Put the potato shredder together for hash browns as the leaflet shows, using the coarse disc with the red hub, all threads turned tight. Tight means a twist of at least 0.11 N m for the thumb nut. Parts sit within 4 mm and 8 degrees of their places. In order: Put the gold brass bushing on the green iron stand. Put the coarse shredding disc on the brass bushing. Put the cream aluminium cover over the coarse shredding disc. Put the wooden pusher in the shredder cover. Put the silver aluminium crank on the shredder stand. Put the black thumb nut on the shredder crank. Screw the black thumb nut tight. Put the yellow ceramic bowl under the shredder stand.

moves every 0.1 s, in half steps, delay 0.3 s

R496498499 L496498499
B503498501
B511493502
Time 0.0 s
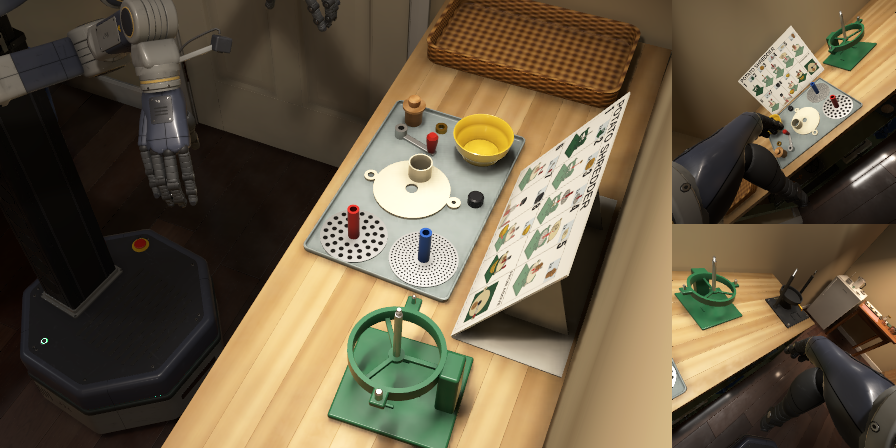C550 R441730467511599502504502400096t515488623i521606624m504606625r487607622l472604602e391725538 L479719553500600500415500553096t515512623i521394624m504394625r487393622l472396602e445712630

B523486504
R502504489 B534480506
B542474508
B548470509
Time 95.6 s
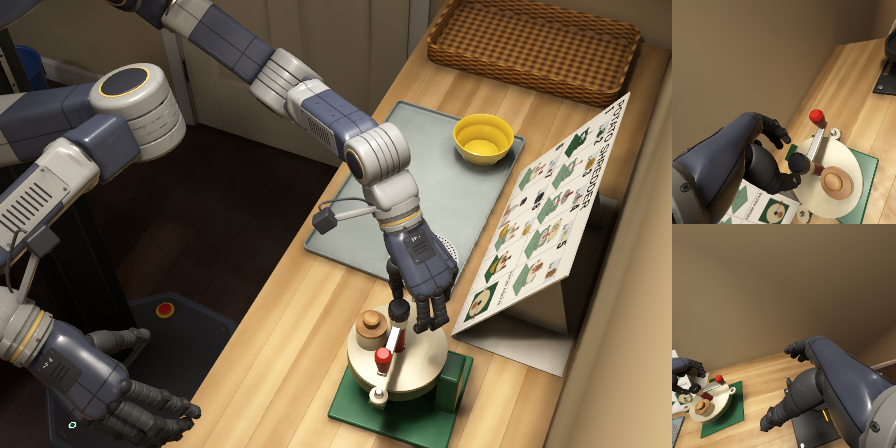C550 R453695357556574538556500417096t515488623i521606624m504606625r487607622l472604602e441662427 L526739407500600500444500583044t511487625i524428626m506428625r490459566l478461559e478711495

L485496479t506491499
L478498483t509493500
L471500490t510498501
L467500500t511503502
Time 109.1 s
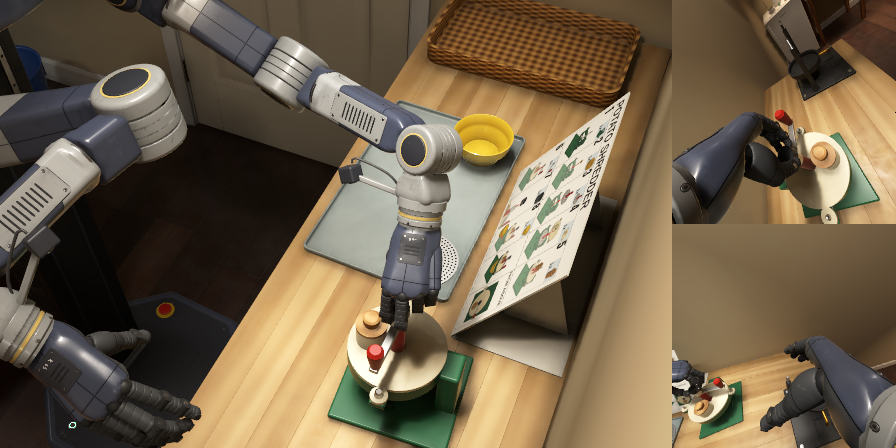C550 R453695357556574537556500417096t515488623i521606624m504606625r487607622l472604602e441662427 L520741410501600499522500597020t525470623i524435625m504435625r491460559l479460553e480703493

L496472499501494503500t494509501i500495500m501493500r500500502l500501502
L493468493499472509500t492507501i500496500m501495500l501501503
L489472483497452515500m501498500r500500502l501501503
L489484481497442519500t496501500m501500500r500500502l500500502
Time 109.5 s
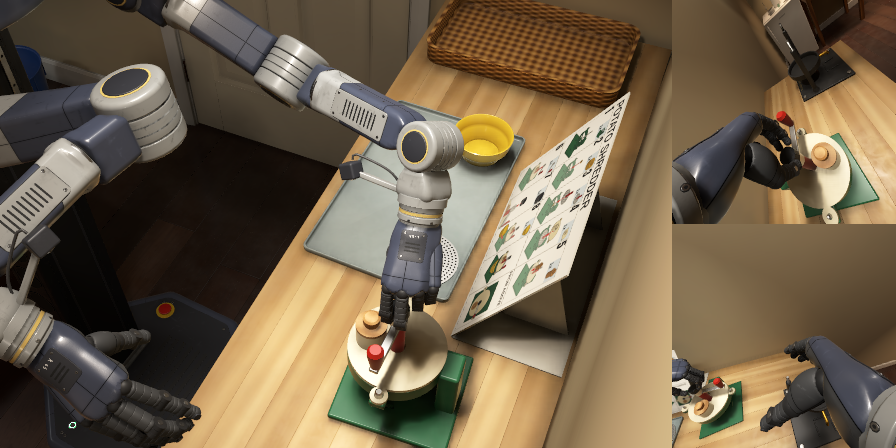C550 R453695357556574537556500417096t515488623i521606624m504606625r487607622l472604602e441662427 L520738409500600500521500598031t523476624i524429625m505429625r491460560l479461554e480702492

L487492480497440519500t498500500m501500500l500500502
L487496480495438518500r499500502
L486494477492438519500r499500502l500500502
L485496479491438518500t499500500r500500502
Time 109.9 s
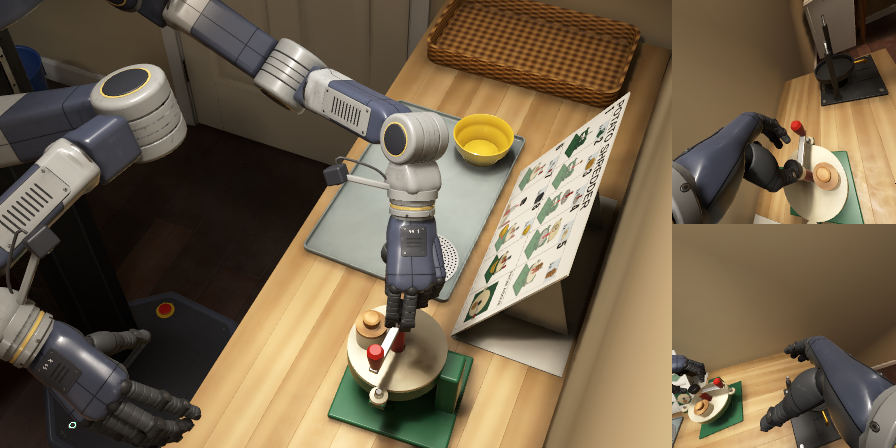C550 R453695357556574537556500417096t515488623i521606624m504606625r487607622l472604602e441662427 L518734405488599495481502598037t516479624i524427625m506427625r491460563l479461557e479707494

L484496480489440517500r500500502
L484498480487440516500e487524501
L485504479487440516500
L485520479487446513500
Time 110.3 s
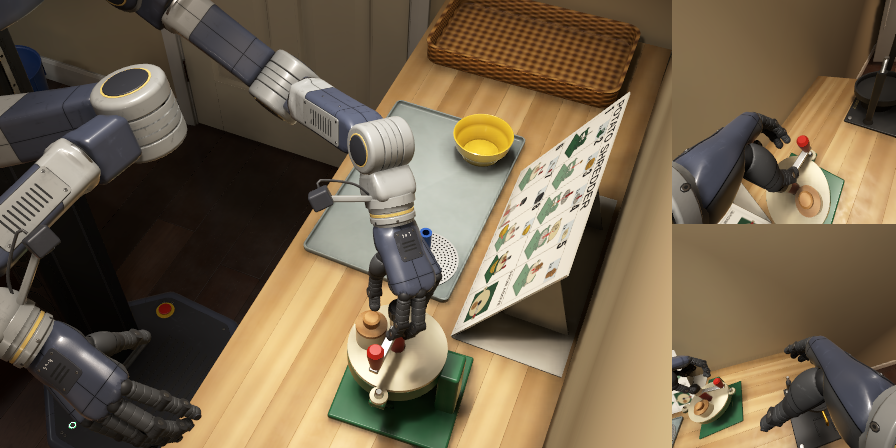C550 R453695357556574537556500417096t515488623i521606624m504606625r487607622l472604602e441662427 L515733399480596481439503579037t515479624i524427625m506427625r490460565l478461559e476713495

L484534480489456510500
L489534488494476506500
L495526492t500498500
L508514495t500494499i500502500m500502500r500500499l500499499
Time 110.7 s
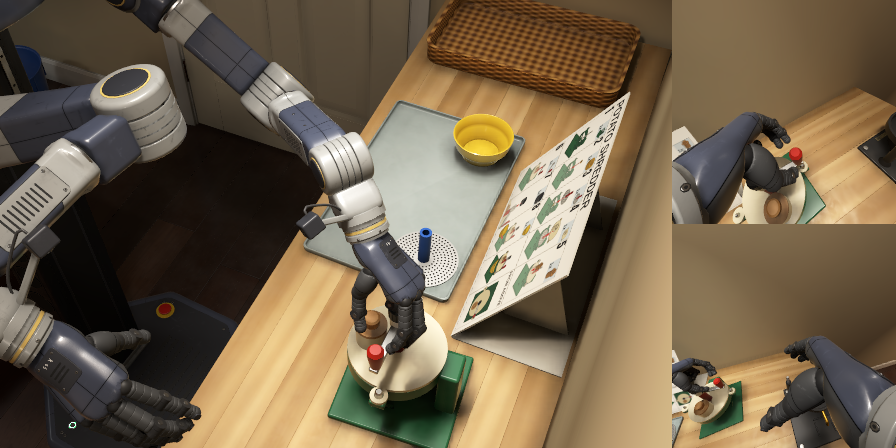C550 R453695357556574537556500417096t515488623i521606624m504606625r487607622l472604602e441662427 L512737394482592465413501549037t515479624i524427625m506427625r490460566l478461559e472719494

L515504495t500499500i500499500m500500501r500499500l501500500
L518496495500500500500i500501500m500501500
L514498497r500500501
L507498500
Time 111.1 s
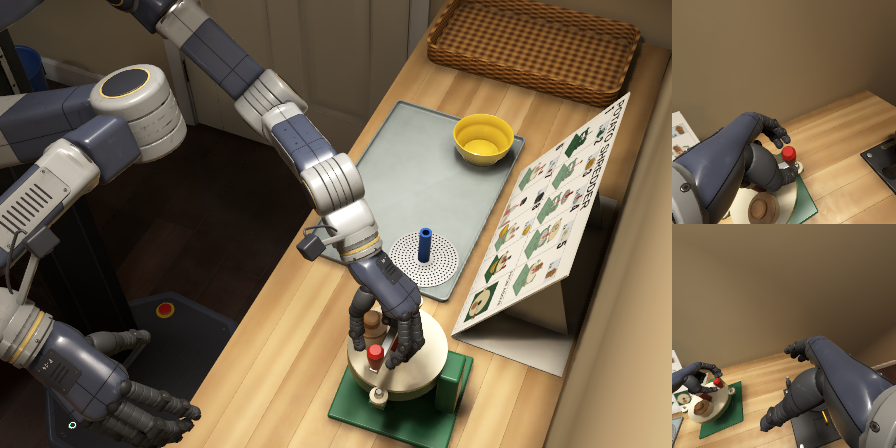C550 R453695357556574537556500417096t515488623i521606624m504606625r487607622l472604602e441662427 L513741392482591463411501546033t515476624i524428625m506428625r490460565l478461559e471719493

hold
L495498504
L492498505
hold
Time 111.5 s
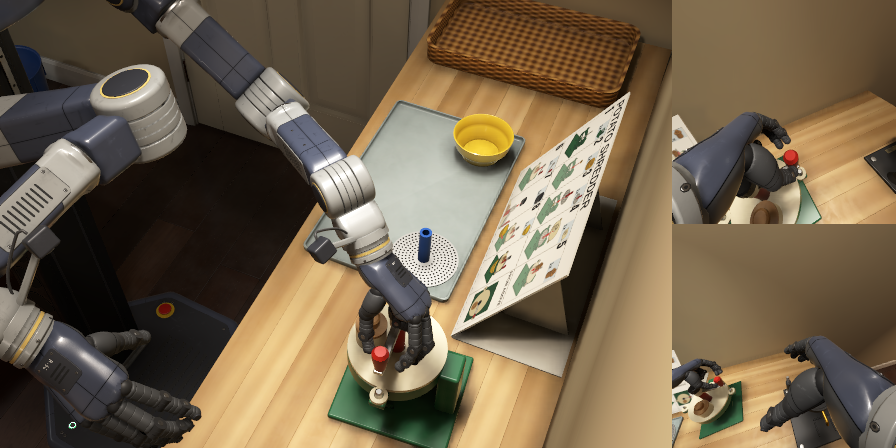C550 R453695357556574537556500417096t515488623i521606624m504606625r487607622l472604602e441662427 L516741391482591464411501546035t515478624i524428625m506428625r490460566l479461560e472718492

L496498502
hold
hold
hold
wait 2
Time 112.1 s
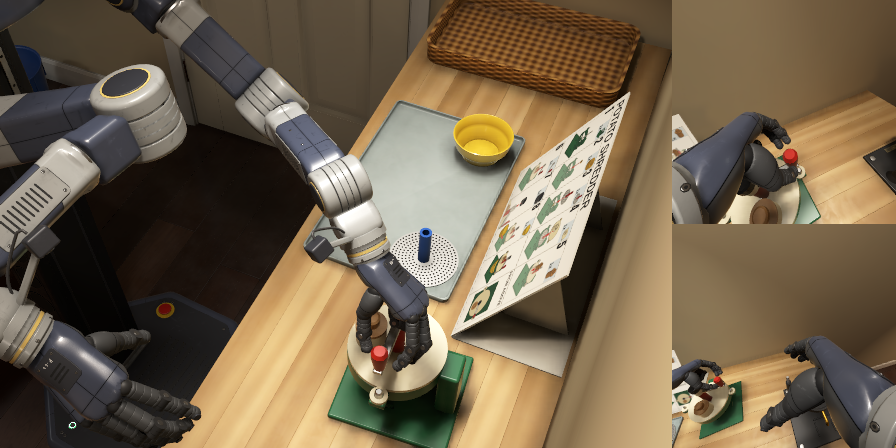C550 R453695357556574537556500417096t515488623i521606624m504606625r487607622l472604602e441662427 L515741391482591464411501546035t515478624i524428625m506428625r490460566l479461560e471718492

L499500502
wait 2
L501492513
L507484526497498501500
L514478545496494499500
L519474563494490501500
